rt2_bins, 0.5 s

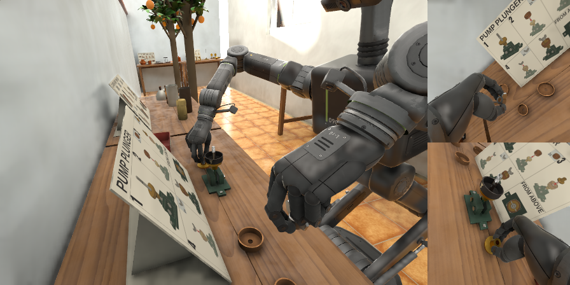R 491 -237 32, 0 0 -100, 76 65 0, 13, tips 15 32 125, 24 61 126, 7 61 125, -10 43 56, -22 42 51. L 500 252 187, 0 -1 -100, -98 17 0, 15, tips 15 -31 124, 24 -61 125, 6 -60 125, -10 -43 56, -22 -42 51. Base. Camera 678 429 416, -30 -86 -42, -93 35 -5

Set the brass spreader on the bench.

0 128 128 129 128 128 128 202 127 112 132 129 137 130 128 137 131 128 128 128 128 128 128 128 128 128 128 128 128 254 128 128 128 128 128 128 128 128 128 128 128 128 128 128 128 128 128 128
